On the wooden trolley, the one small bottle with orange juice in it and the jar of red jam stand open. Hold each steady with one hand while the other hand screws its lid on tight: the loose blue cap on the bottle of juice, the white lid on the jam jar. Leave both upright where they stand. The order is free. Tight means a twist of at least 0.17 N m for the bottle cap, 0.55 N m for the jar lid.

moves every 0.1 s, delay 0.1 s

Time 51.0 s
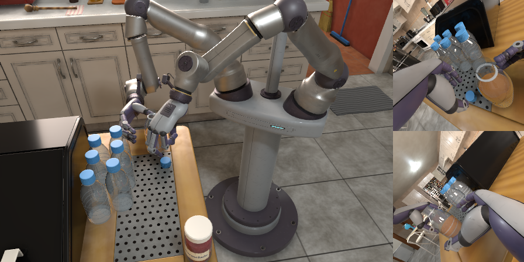C539 R455647443570509429428500430090t516498637i527605638m505605638r483605634 L472646416500600500562500578048t517481637i525416638m505417638r489469588

R520500479 L497525500
R519500481 L498524500
R515500485 L500520499
R511500489 L500514500
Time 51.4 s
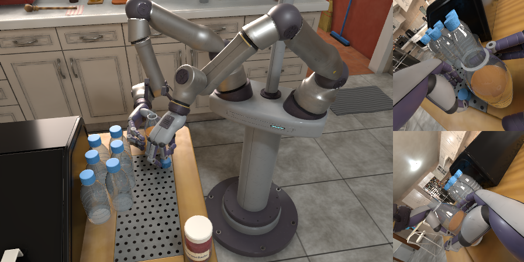C539 R463647435570509429428500430090t516498637i527605638m506605638r483605634 L471656416500600500562500578048t517481637i525416638m506417638r489469588

R505500494 L500507501
hold
hold
R500500500
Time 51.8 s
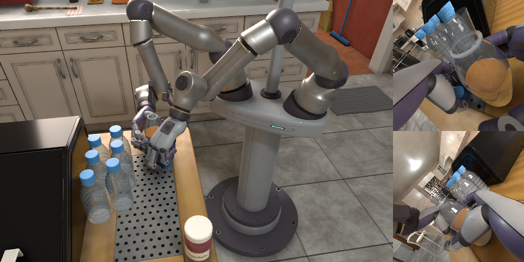C539 R466647431569509429428500430090t516498637i527605638m505605638r483605634 L471660416500600500562500578048t517481637i525416638m505417638r489469588

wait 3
R499499501
hold
R500500500
hold
Rt500503500i499494500m500495500r500496500 Lt500494500i500505500m500505500
hold
